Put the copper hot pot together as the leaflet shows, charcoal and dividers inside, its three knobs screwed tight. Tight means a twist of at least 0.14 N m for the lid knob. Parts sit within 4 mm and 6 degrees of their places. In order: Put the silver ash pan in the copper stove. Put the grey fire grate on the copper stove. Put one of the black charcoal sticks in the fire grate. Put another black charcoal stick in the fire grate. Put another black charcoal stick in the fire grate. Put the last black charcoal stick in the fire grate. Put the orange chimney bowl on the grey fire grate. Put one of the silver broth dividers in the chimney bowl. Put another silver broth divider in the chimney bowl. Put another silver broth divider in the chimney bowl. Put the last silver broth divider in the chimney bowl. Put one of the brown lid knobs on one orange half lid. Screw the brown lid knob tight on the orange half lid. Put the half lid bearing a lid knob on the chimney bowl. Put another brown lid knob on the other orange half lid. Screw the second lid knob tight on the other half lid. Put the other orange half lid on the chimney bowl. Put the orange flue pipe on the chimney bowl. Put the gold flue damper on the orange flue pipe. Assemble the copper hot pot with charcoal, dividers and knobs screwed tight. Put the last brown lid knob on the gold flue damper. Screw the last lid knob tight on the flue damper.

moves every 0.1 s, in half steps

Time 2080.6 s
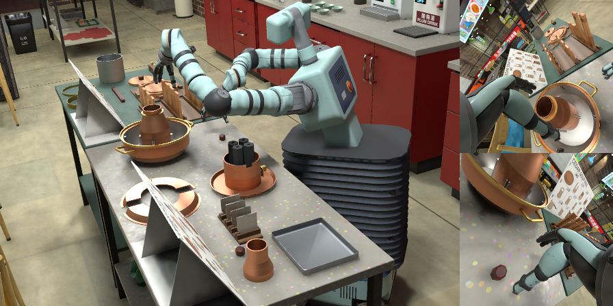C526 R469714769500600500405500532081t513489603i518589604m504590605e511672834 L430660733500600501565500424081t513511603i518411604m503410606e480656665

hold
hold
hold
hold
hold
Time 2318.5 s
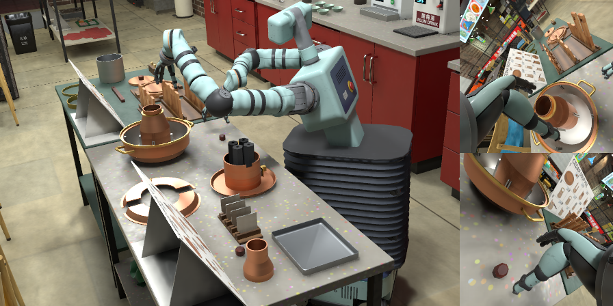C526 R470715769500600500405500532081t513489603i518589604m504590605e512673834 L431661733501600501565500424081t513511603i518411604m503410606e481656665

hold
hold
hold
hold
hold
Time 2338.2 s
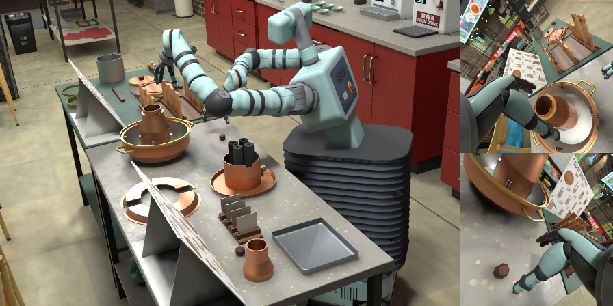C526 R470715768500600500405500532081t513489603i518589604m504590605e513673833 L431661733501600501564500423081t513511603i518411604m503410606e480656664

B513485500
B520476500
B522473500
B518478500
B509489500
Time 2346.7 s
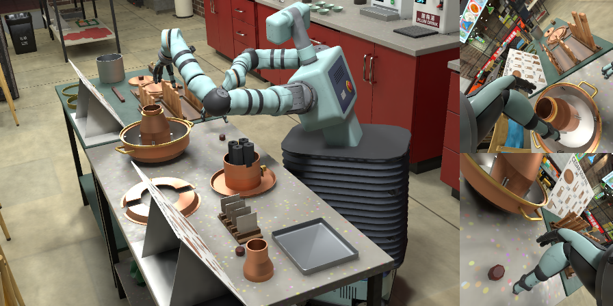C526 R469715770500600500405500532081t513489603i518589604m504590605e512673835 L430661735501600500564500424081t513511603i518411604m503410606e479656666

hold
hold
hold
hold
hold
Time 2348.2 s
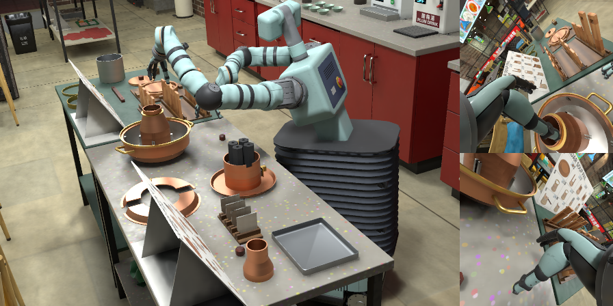C526 R462715784500600499405501532081t513489603i518589604m504590605e505673847 L423661749501600500564499424081t513511603i518411604m503410606e473656678

hold
hold
hold
hold
hold
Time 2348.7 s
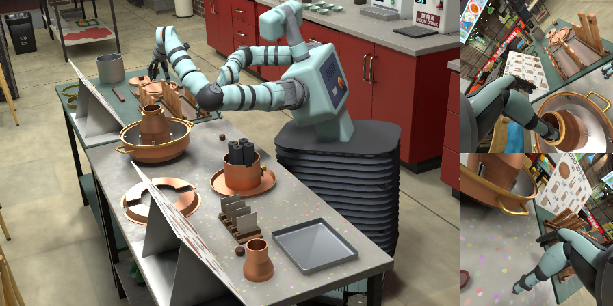C526 R463715783500600500405500532081t513489603i518589604m504590605e506673847 L423661747501600500564500424081t513511603i518411604m503410606e473656678

hold
hold
hold
hold
hold
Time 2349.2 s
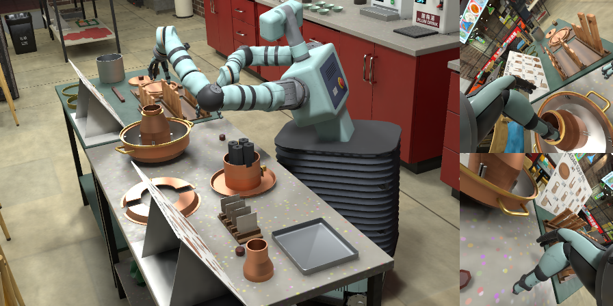C526 R463715782500600500405500532081t513489603i518589604m504590605e506673847 L424661747501600501564500424081t513511603i518411604m503410606e473656678

hold
hold
hold
hold
hold
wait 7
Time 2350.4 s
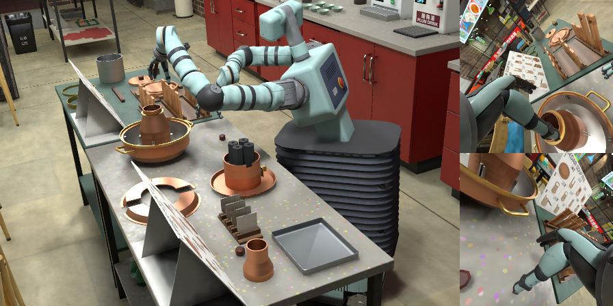C526 R463715782500600500405500532081t513489603i518589604m504590605e506673847 L424661747501600501564500424081t513511603i518411604m503410606e473656678

B494506499
B483515499
B475523498
B474524498
B481517499
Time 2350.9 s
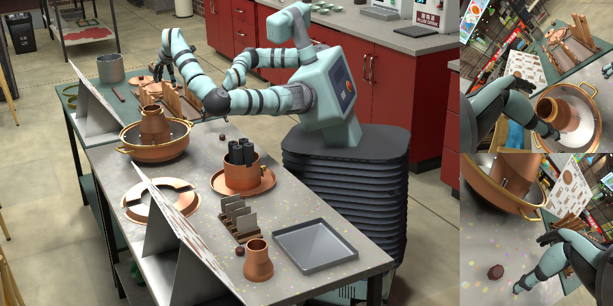C526 R470714769500600501405499533081t513489603i518589604m504590605e511672836 L431660733500600501564501423081t513511603i518411604m503410606e478656667

hold
hold
hold
hold
hold
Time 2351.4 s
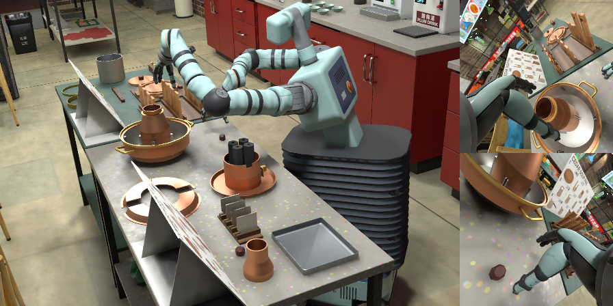C526 R469715770500600500406500533081t513489603i518589604m504590605e512673834 L430661735501600500564500423081t513511603i518411604m503410606e479656665

hold
hold
hold
hold
hold
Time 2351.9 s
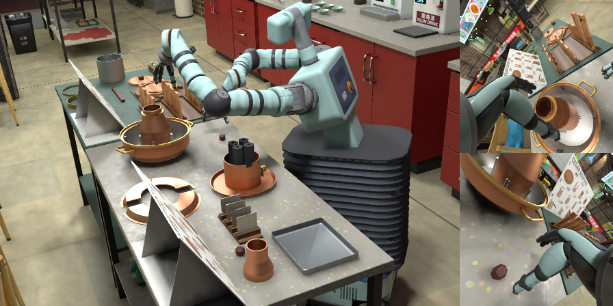C526 R469715769500600500406500533081t513489603i518589604m504590605e512673834 L430661734501600500564500423081t513511603i518411604m503410606e479656665

hold
hold
hold
B505495500
B515485501
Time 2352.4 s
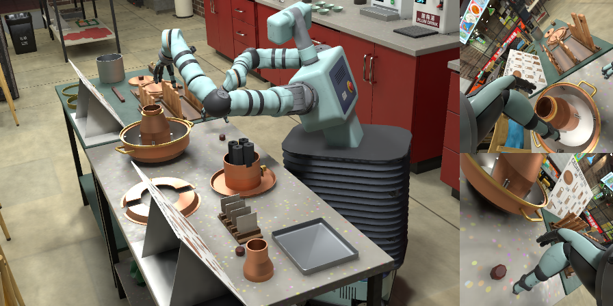C526 R469714770500600500406500533081t513489603i518589604m504590605e512673835 L430660734500600501564500423081t513511603i518411604m503410606e479656666

B524477502
B526475502
B521480501
B510490500
hold
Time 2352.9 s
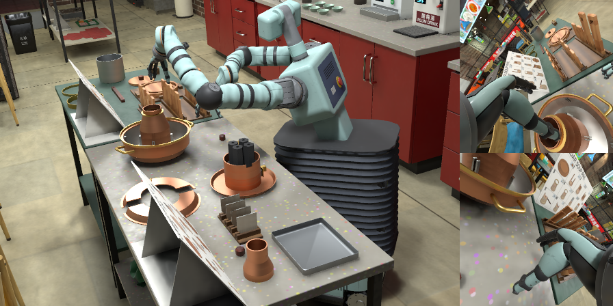C526 R463715785500600499405501532081t513489603i518589604m504590605e506672848 L423661750501600500564499423081t513511603i518411604m503410606e473656679

hold
hold
hold
hold
hold
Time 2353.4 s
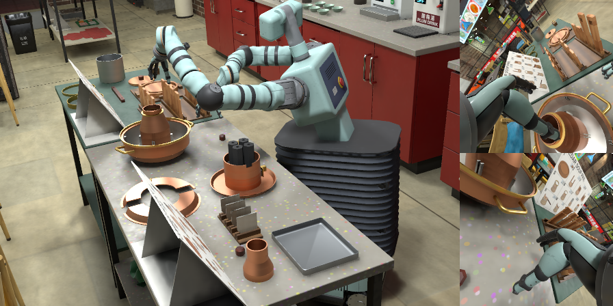C526 R463715784500600500405500532081t513489603i518589604m504590605e506673848 L423661748501600500564500423081t513511603i518411604m503410606e473656679

hold
hold
hold
hold
hold
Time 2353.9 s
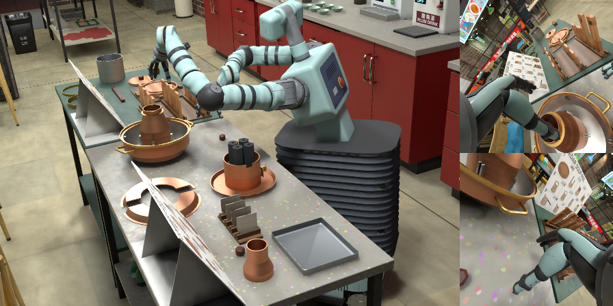C526 R463715783500600500405500532081t513489603i518589604m504590605e506673848 L424661748501600501564500424081t513511603i518411604m503410606e473656679

hold
hold
hold
hold
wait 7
B498502500
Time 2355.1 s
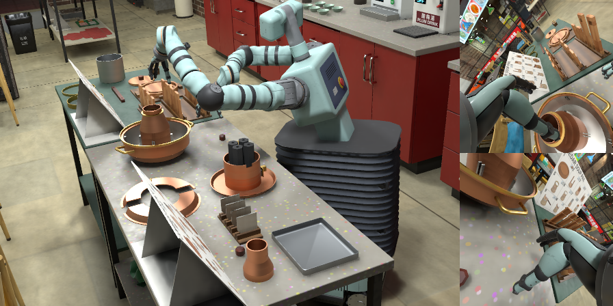C526 R463715783500600500405500532081t513489603i518589604m504590605e506673848 L424661748501600501564500424081t513511603i518411604m503410606e473656679

B490509500
B480518500
B474524500
B475522500
B484514501
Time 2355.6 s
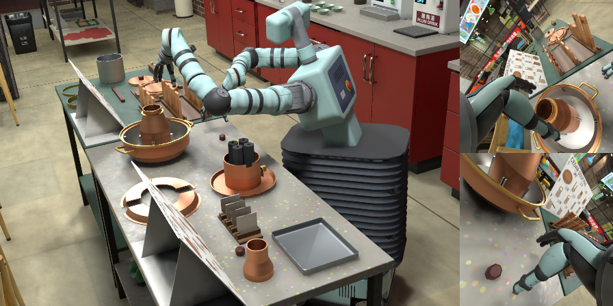C526 R470714770500600501405500532081t513489603i518589604m504590605e512672835 L431660734500600501564501424081t513511603i518411604m503410606e480656666

hold
hold
hold
hold
hold
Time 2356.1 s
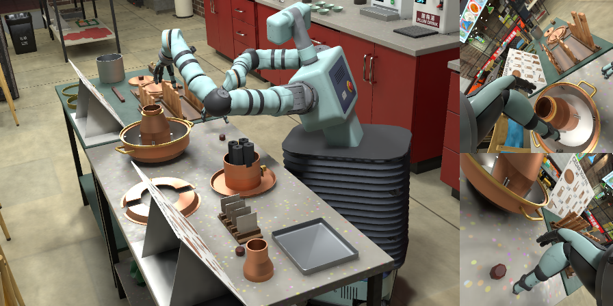C526 R470715770500600500405500532081t513489603i518589604m504590605e512673834 L430661734501600500564500424081t513511603i518411604m503410606e480656665

hold
hold
hold
hold
hold
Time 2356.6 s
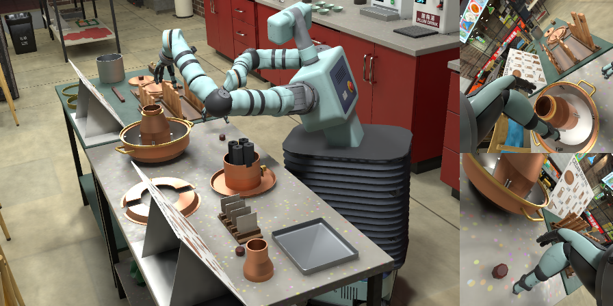C526 R470715769500600500405500532081t513489603i518589604m504590605e512673834 L430661734501600500565500424081t513511603i518411604m503410606e480656665

hold
hold
B501499500
B509491500
B519481500
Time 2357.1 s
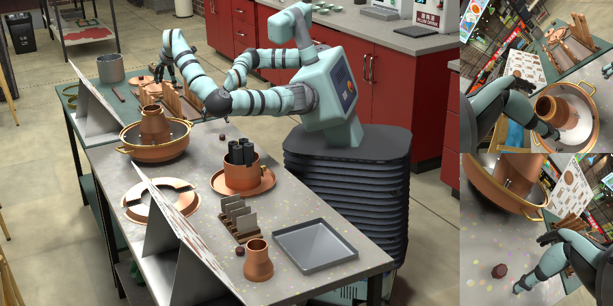C526 R470715769500600500405500532081t513489603i518589604m504590605e511673836 L430661734500600501564500424081t513511603i518411604m503410606e479656667

B526474500
B525475500
B517483500
hold
hold
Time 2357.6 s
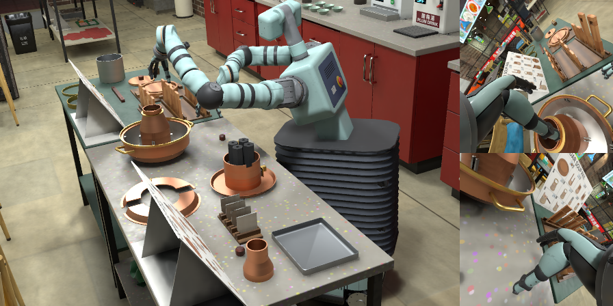C526 R463715786501600499405501532081t513489603i518589604m504590605e506672849 L423661751501600500564499424081t513511603i518411604m503410606e474656680

hold
hold
hold
hold
hold
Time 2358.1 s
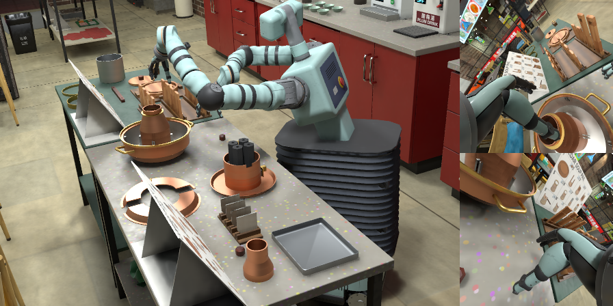C526 R463715785500600500405500532081t513489603i518589604m504590605e506673849 L424661749501600500564500424081t513511603i518411604m503410606e474656680

hold
hold
hold
hold
hold
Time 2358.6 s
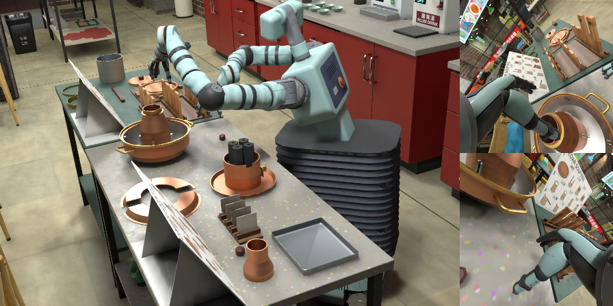C526 R464715784500600500405500532081t513489603i518589604m504590605e506673849 L424661749501600501565500424081t513511603i518411604m503410606e474656680

hold
hold
hold
hold
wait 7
B497503500
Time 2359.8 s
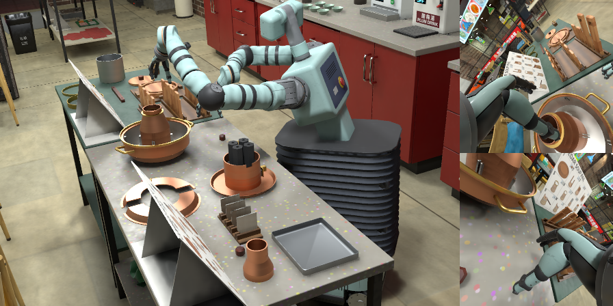C526 R464715784500600500405500532081t513489603i518589604m504590605e506673849 L424661748501600500565500424081t513511603i518411604m503410606e474656680

B489513500
B481523500
B477528499
B479525500
B487515500
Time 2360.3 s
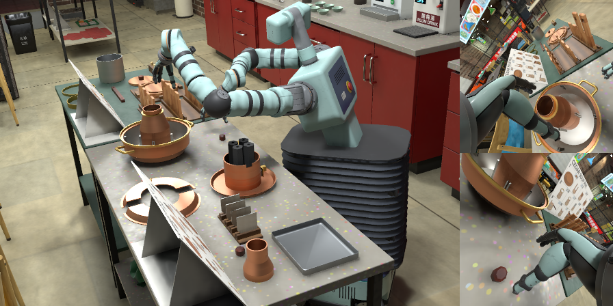C526 R469714767500600501405500532081t513489603i518589604m504590605e511672835 L430660731500600501565501424081t513511603i518411604m503410606e479656666

hold
hold
hold
hold
hold
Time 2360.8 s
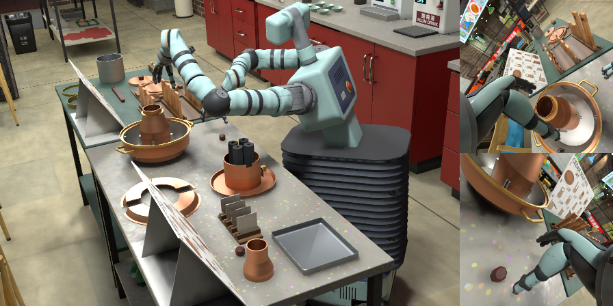C526 R468715769500600500405500532081t513489603i518589604m504590605e511673833 L429661734501600500564500423081t513511603i518411604m503410606e479656665

hold
hold
hold
hold
hold
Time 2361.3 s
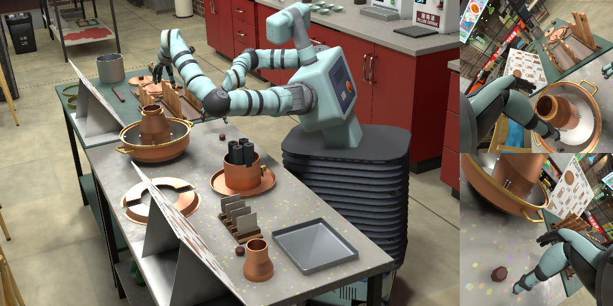C526 R469715769500600500405500532081t513489603i518589604m504590605e511673833 L429661733501600500564500424081t513511603i518411604m503410606e479656665

B501499500
B508491501
B518480501
R499500510 B523473501
B522474500
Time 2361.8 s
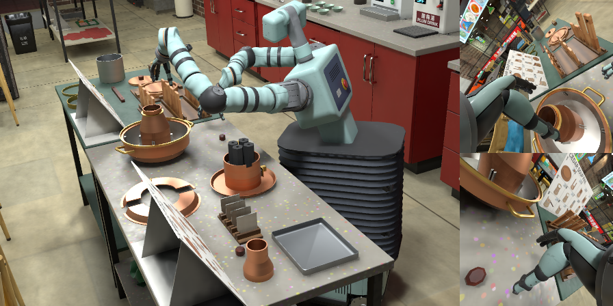C526 R465715780500600499405500532081t513489603i518589604m504590605e508673843 L425661745501600500565500424081t513511603i518411604m503410606e475656674

B515483500
L509492484
hold
hold
hold
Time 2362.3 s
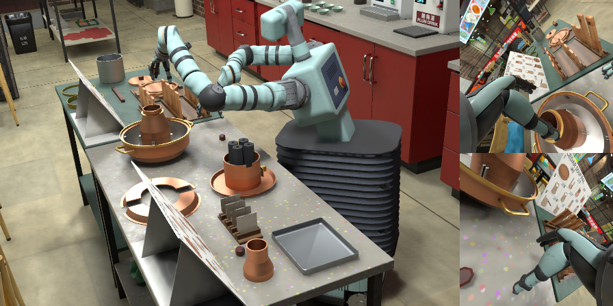C526 R464714782500600500405500532081t513489603i518589604m504590605e506672848 L425660746500600501565501424081t513511603i518411604m503410606e474656678

hold
hold
hold
hold
hold
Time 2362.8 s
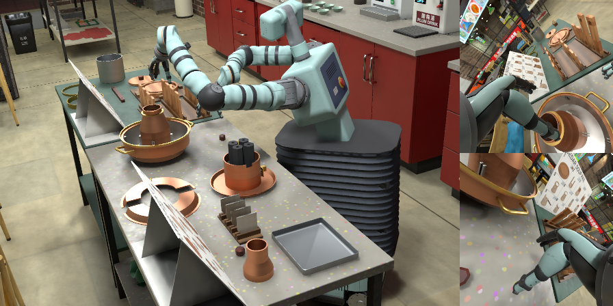C526 R464715783500600500405500532081t513489603i518589604m504590605e506672848 L424660747500600501565500424081t513511603i518411604m503410606e474656679

hold
hold
hold
hold
hold
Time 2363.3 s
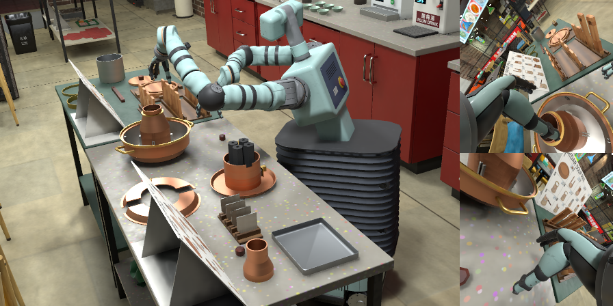C526 R464715783500600500405500532081t513489603i518589604m504590605e506672848 L424661747501600501565500424081t513511603i518411604m503410606e474656679

hold
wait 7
B498502500
B490509499
B481519499
B476525499
